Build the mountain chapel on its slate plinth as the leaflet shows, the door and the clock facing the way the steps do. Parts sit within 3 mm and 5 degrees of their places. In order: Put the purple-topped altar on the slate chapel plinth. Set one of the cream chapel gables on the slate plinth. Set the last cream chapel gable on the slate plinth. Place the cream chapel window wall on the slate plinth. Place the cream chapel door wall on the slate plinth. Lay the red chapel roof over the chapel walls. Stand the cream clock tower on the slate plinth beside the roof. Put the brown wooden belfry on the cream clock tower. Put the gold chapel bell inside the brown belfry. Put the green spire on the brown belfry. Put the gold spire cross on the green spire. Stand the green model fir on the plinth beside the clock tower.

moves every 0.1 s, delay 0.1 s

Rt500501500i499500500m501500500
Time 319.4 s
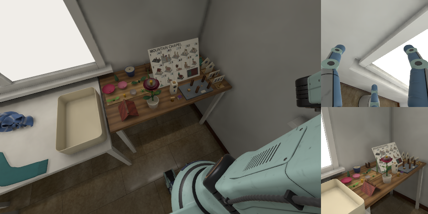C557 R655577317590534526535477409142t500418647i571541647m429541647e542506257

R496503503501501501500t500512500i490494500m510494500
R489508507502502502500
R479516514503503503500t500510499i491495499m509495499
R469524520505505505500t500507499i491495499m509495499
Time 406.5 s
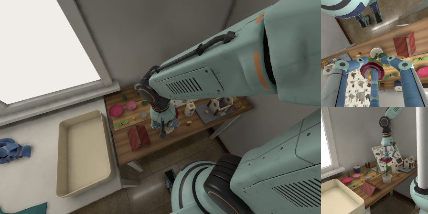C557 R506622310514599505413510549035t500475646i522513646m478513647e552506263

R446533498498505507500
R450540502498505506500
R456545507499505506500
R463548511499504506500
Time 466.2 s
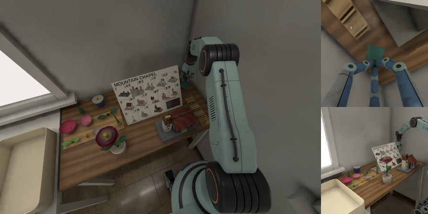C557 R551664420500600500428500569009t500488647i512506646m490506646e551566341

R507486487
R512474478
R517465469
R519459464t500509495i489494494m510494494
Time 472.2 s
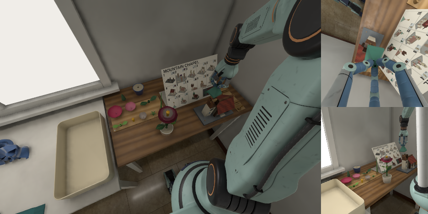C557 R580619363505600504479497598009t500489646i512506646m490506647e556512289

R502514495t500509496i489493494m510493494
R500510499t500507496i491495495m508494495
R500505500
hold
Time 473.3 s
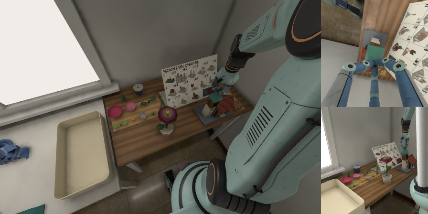C557 R582624360506600503486498599009t500489646i512506646m489506647e556513289

R509502502499501508500
R508503502499501508500
R507502502498501508500
R507502502498501507500
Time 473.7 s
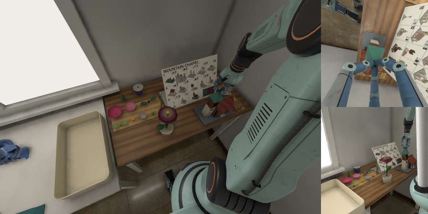C557 R585625361496600502488498599009t500489646i512506646m489506647e560514293

R505503502500500505500
R502504501
R500504500500500500500
R499503500
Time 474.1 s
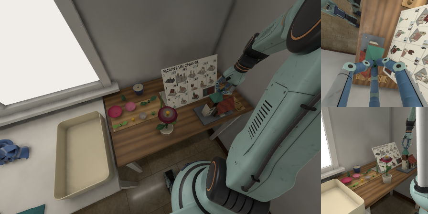C557 R586627361488599500489498599009t500489646i512506646m489506647e563516296

R498502499
R497501498500500499500
R496500498501500497500
R495500498502500495500
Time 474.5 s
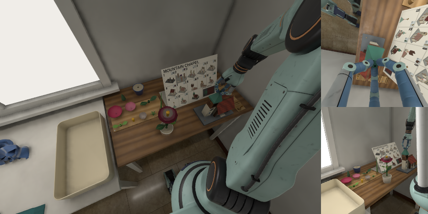C557 R586628361489599500489499599009t500489646i512506646m489506647e563516296

R496501499503500494500
R497502499502500494500
R498503499501499496500
R499503499501497499500
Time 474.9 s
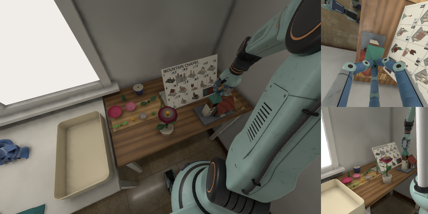C557 R584628361497600503489496599009t500489646i512506646m489506647e560514293

R500502500
hold
Ri490493494m511495494
Rt500510495i489492493m512494493
Rt500508497i491494495m510495495
Rt500503499i497498499m503498499
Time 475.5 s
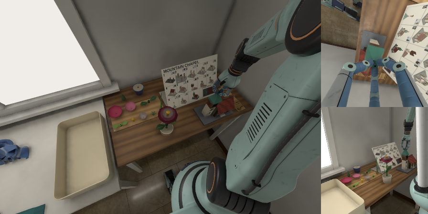C557 R584629360498600504486495599009t500488646i512507646m489506647e560514293

Rt500499500i501501500m499500500
Rt500497500i503502500m497501500
Rt500495500i504503500m495502500
Rt500490500i508505500m491505500
Rt500492500i505503500m494504500
Ri502501500
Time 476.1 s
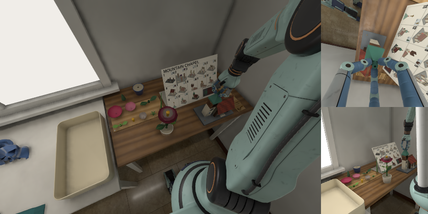C557 R584629360498600504486495599020t500483647i517510646m484508647e560514293

R500499500t500499500
R500496500
R501491500
R502482500
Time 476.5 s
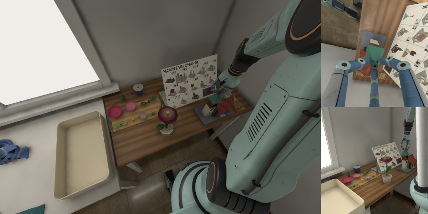C557 R584629360498600504486496599028t500478647i519511646m481511647e559514293

R505476501
R516482503499498500500
R529495506499497500500
R541513509499495499500
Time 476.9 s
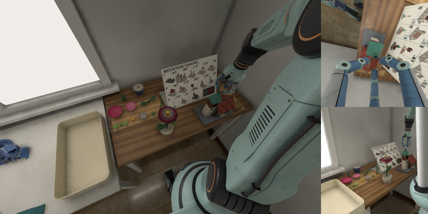C557 R588620361498600504485496599028t500478647i519511646m481511647e560513290

R549527510499494499500
R552534510499493499500
R552537510500493499500
R550539510500493499500
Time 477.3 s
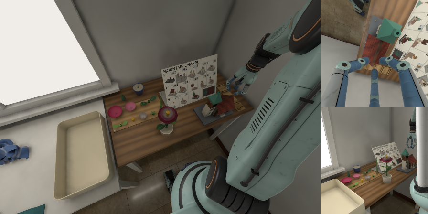C557 R608630365498600502476498597028t500478647i519511646m481511647e570520301

R549541510500493499500
R548543510500493498500
R546543510500493498500
R544543510500494499500
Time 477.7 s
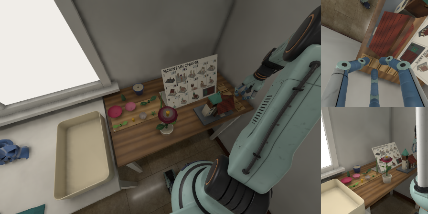C557 R629647369499600501466499594028t500478647i519511646m481511647e586534313

R539540508500496499500
R529531506500497499500
R519520504
R509510502
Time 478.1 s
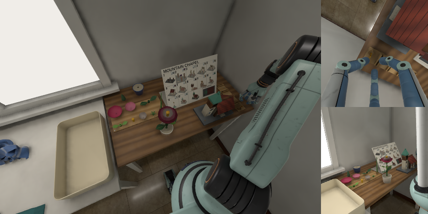C557 R646664373499600499459500591028t500478647i519511646m481511647e598551320

hold
hold
R500500500500499499500
hold
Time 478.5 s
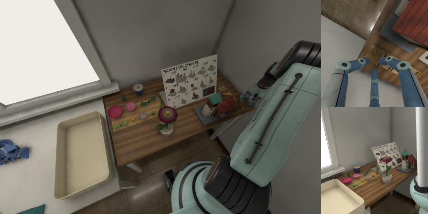C557 R648666373499600500459500591028t500478647i519511646m481511647e600554321

R500500500500500500500
hold
hold
R500505500
R500511499500501500500
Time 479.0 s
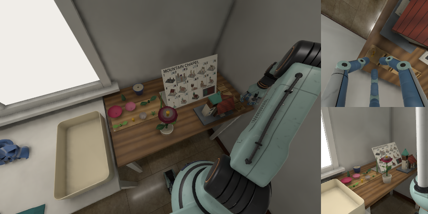C557 R648666373500600500459500591028t500478647i519511646m481511647e600554321

R500518499
R500523499500501500500
R500523499
R500520499
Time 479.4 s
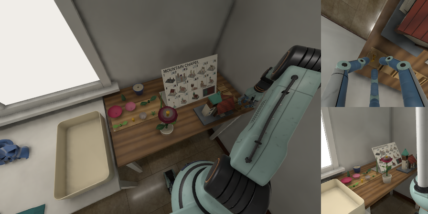C557 R648675373500600500460500592028t500478647i519511646m481511647e602558323

R500514500
R499508500
hold
R500501500
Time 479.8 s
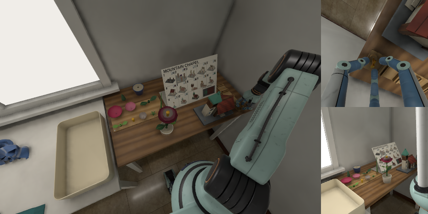C557 R648680373500600500460500592028t500478647i519511646m481511647e603562324

hold
Rt500505500i496498500m505497500
hold
Rt500505500i496498500m505497500
Rt500505500i496498500m505497500
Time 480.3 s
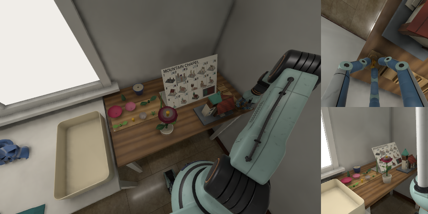C557 R648680373500600500460500592020t500482647i516509646m485509647e603562324

Rt500505500i496498500m505497500
Rt500505500i496498500m505497500
Rt500505500i496498500m505497499
Rt500505500i496497500m505497499
